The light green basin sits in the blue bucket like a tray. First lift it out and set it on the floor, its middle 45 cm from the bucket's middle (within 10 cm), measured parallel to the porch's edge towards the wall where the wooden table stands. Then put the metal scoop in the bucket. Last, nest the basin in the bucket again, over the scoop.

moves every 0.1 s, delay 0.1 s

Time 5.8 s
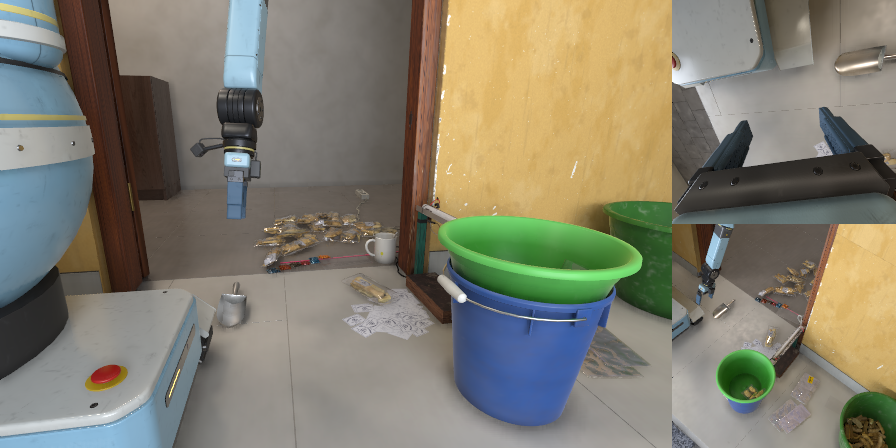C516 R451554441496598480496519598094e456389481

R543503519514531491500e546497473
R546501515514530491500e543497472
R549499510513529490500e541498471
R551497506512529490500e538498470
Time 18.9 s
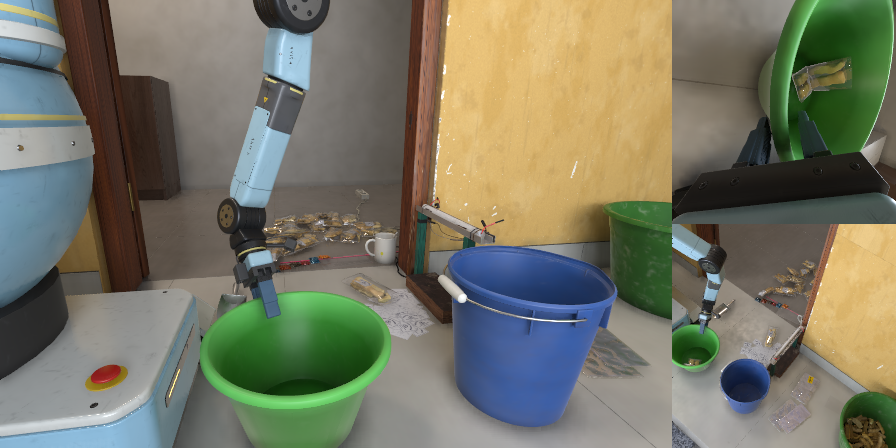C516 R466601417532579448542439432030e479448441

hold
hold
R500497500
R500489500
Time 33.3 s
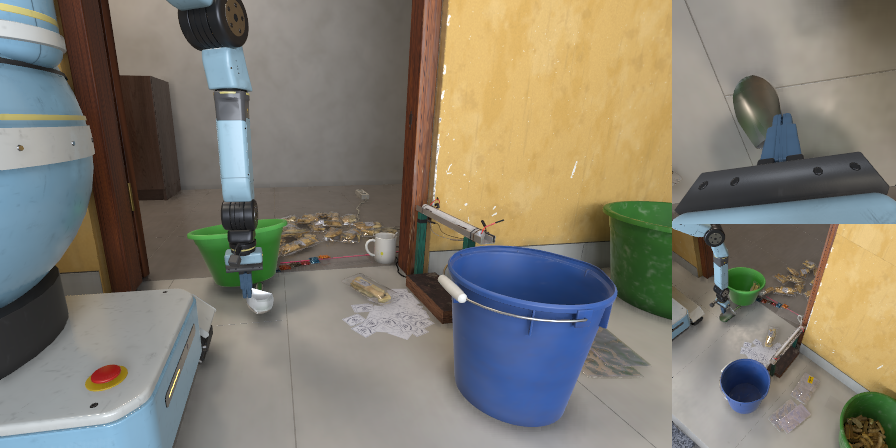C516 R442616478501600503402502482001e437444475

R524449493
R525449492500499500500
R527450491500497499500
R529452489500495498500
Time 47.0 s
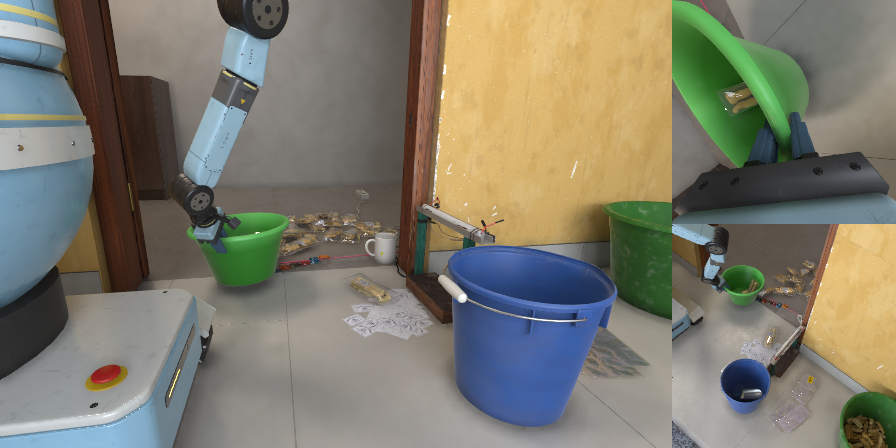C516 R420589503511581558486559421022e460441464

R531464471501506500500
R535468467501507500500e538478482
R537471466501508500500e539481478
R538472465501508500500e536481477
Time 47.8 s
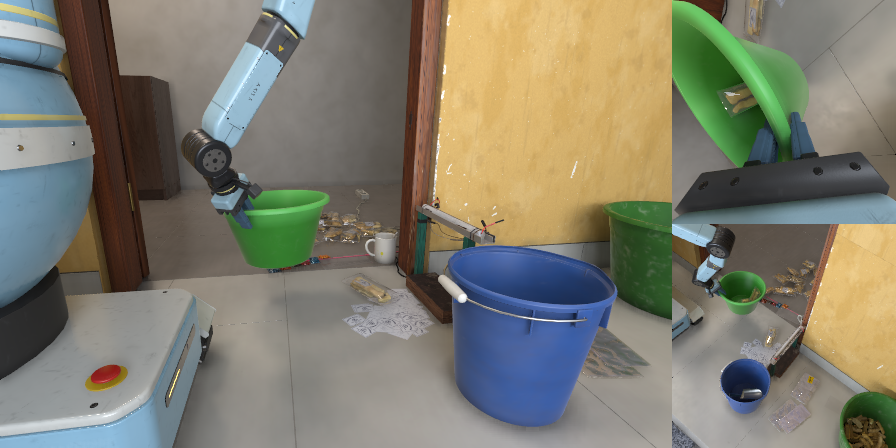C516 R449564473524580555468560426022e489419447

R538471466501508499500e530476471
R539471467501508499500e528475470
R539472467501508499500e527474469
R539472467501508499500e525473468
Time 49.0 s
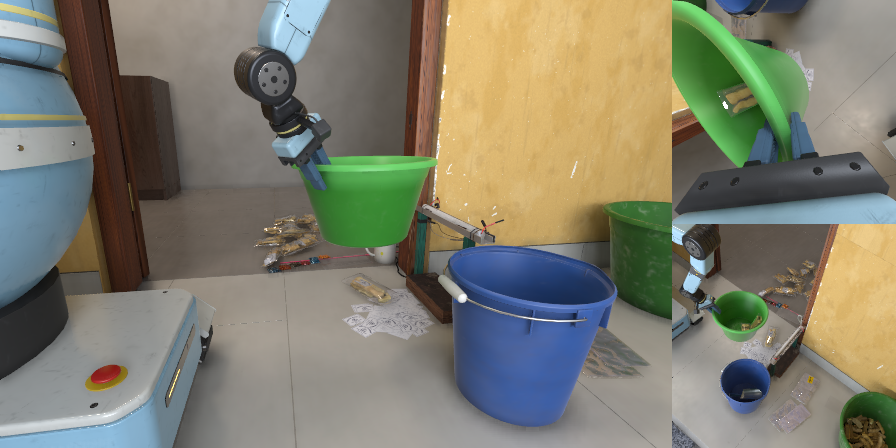C516 R499531428541581542444559442022e515379405

R545480468502509498500e508475461
R547483469502509498500e506479464
R548487470501508498500e504482467
R550490471501508498500e503485468
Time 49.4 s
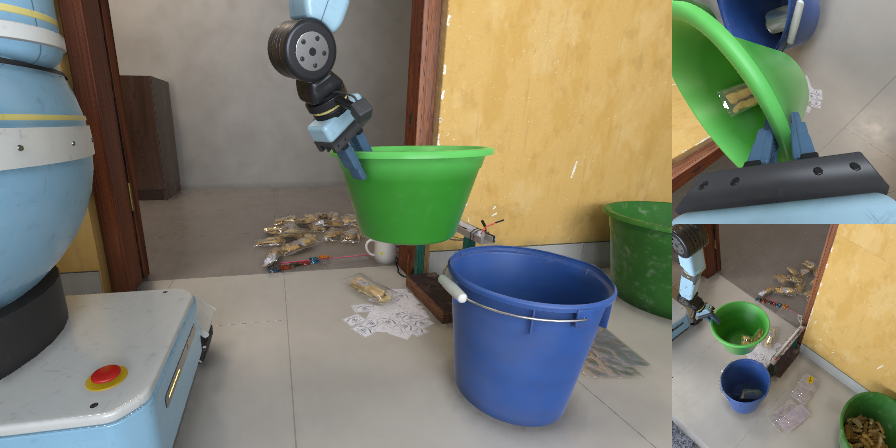C516 R519525414546580537437559450022e517369390

R551493472501509498500e503490470
R551496473501509498500e502494473
R552498475501508498500e502498476
R553501477501508498500e502503478
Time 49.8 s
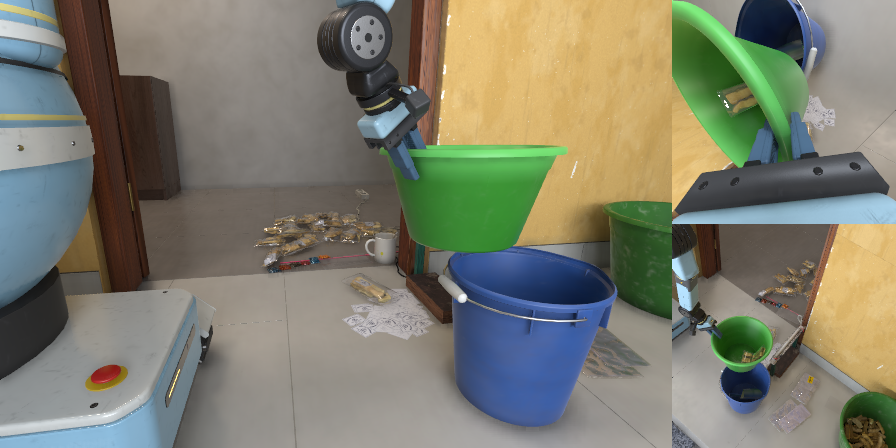C516 R540524402551580531431559458022e518366378

R552506481501508498500e503510481
R542521485501506498500e504526486
R529536489501504498500e505542491
R515548494501502498500e504553495
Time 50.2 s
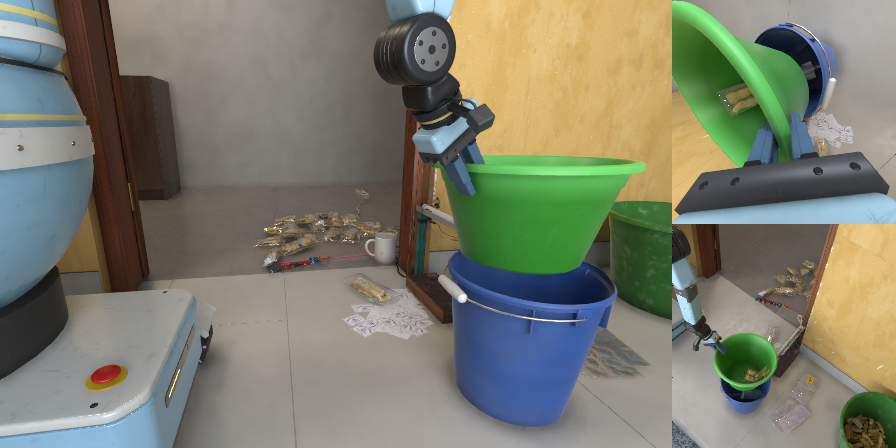C516 R558533394554580526428560465022e519375373

R505552499501501498500e502556499
R499550501e499553500
R498542501e498546500
R498531501e497534499
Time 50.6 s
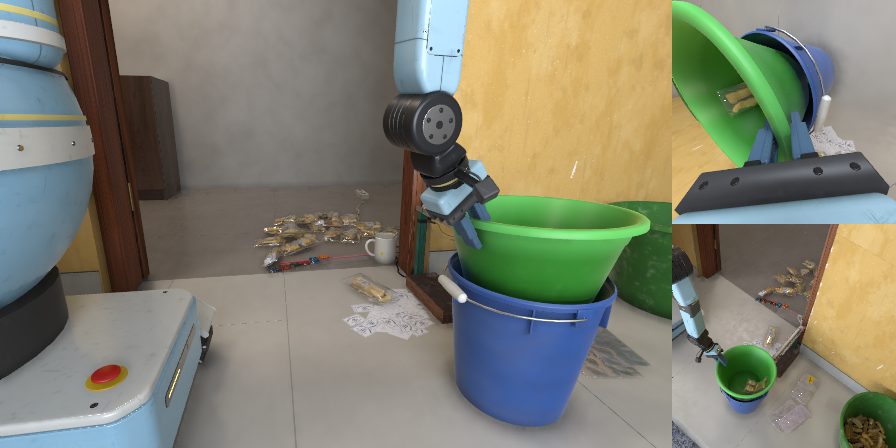C516 R560555394554580526428560466022e519397372

R499521500e497525499
R499515500e498518500
R499512500500500500539e498515500
R499507501e499509499
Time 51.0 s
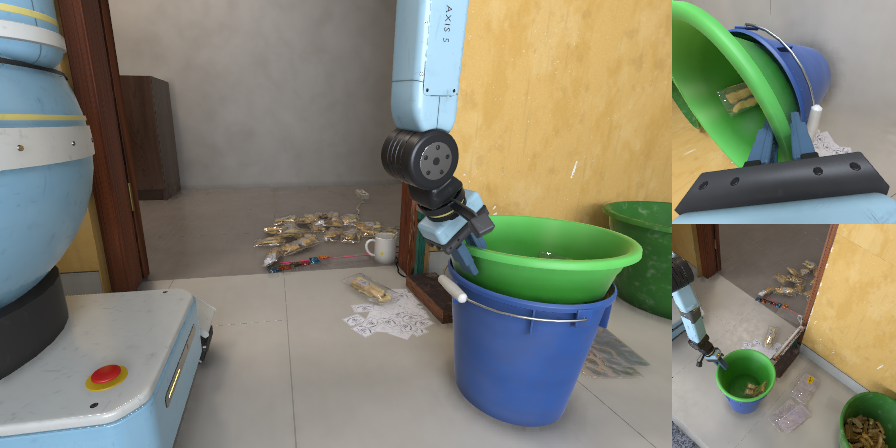C516 R560563394554580526427560466022e518405372

hold
hold
hold
hold
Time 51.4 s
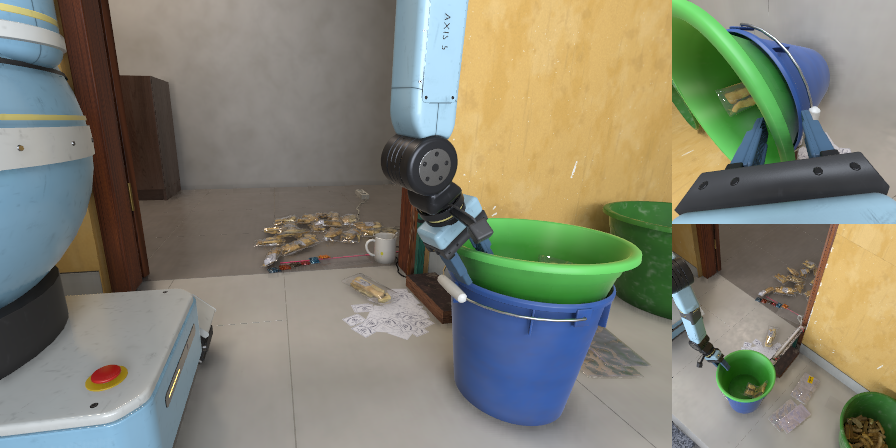C516 R560564394554580526428560466057e518406372

hold
hold
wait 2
R495492497
R490483494
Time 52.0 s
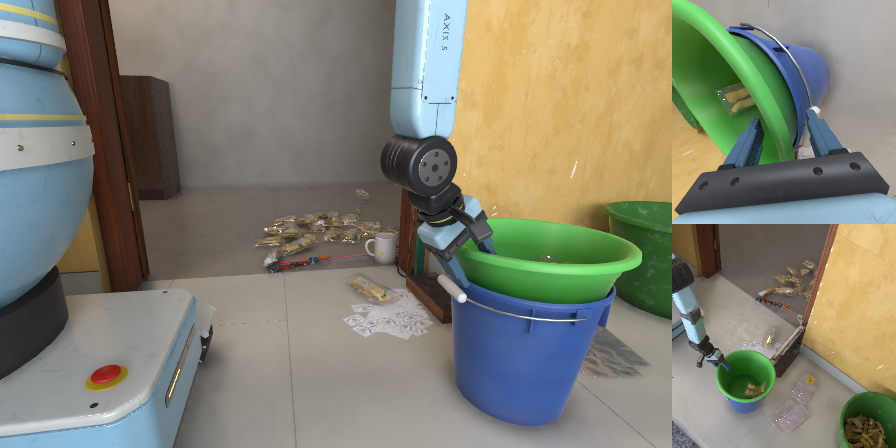C516 R559563394554580526428560466061e518405372

R484474491
R479467489500500500534
R475461487e503463492
R473459487e502461490
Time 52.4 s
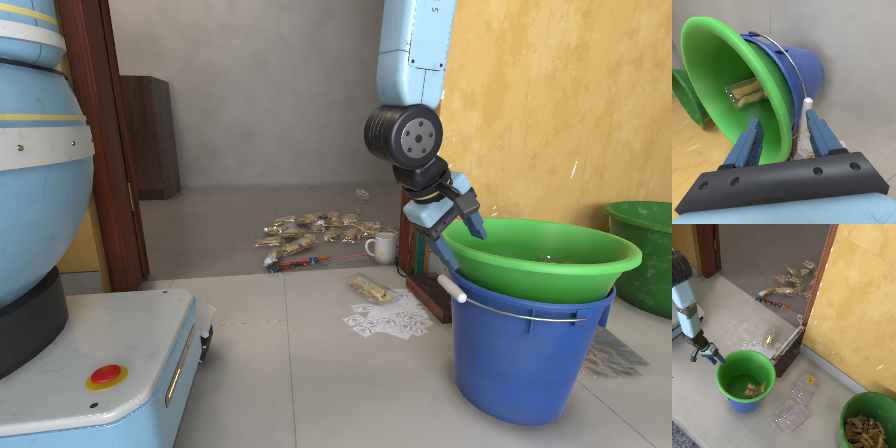C516 R551550390554580526428560466066e519392370

R475461487e500464490
R478465489e499469492
R483474492e499477494
R489483495
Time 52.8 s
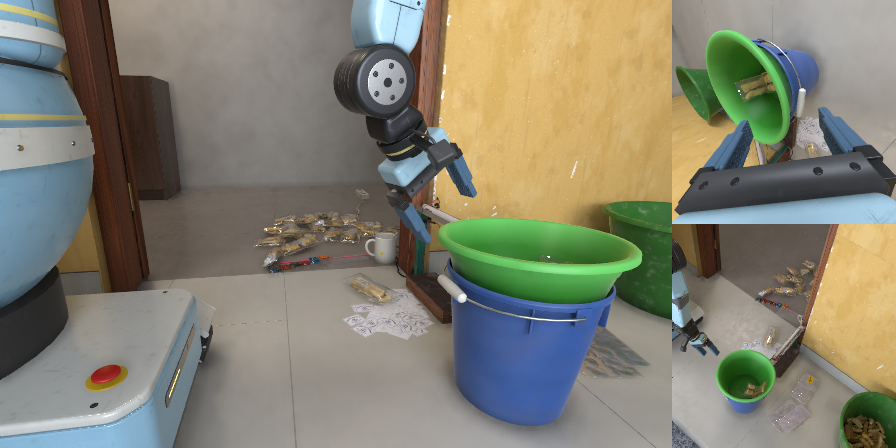C516 R541536385554580526428560466094e519378367

R495491497
hold
hold
hold
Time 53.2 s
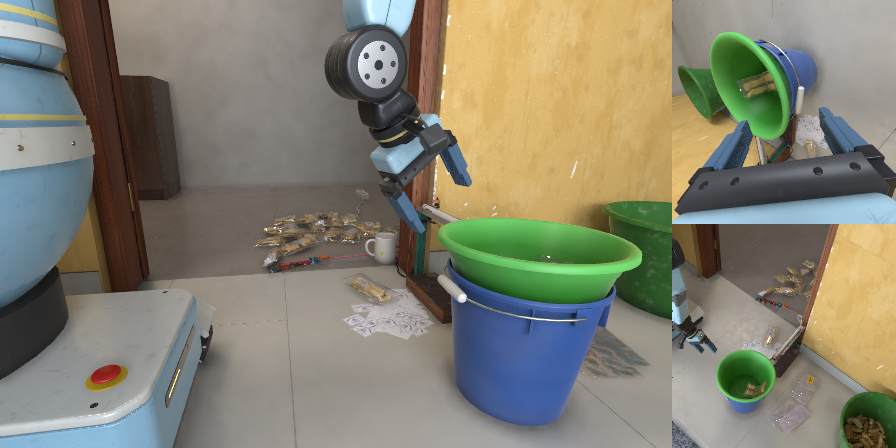C516 R540534385554580526428560466094e519376366

hold
hold
hold
hold
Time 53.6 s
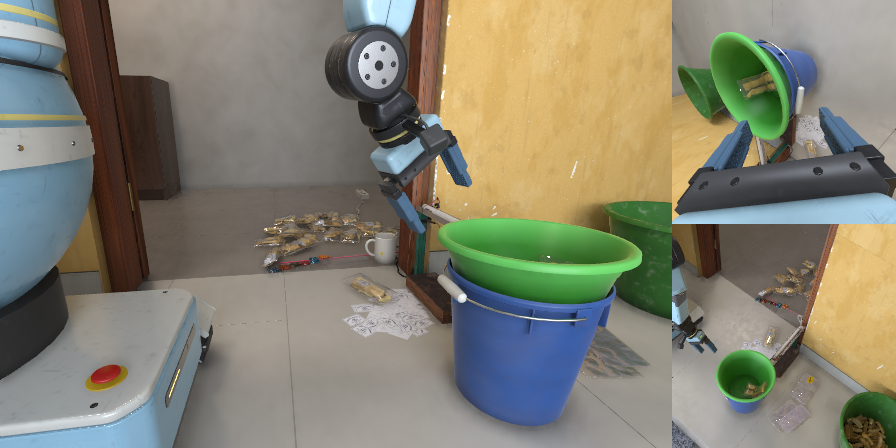C516 R540534385554580526428560466094e519376366

hold
hold
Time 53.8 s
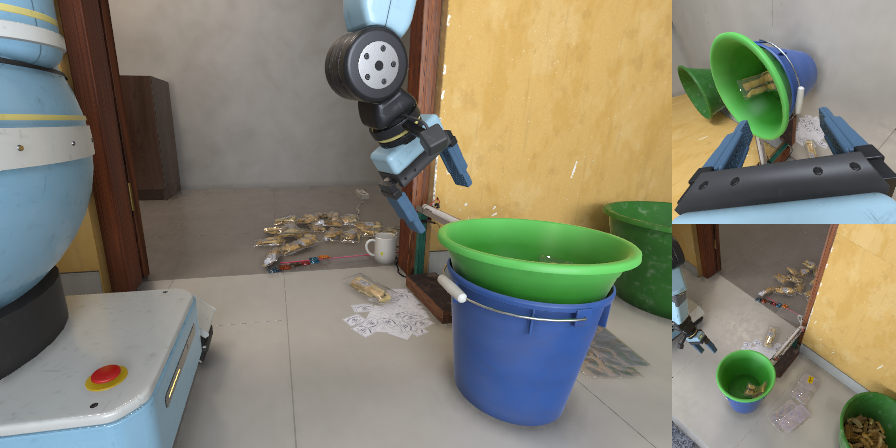C516 R540534385554580526428560466094e519376366

R499498500
done
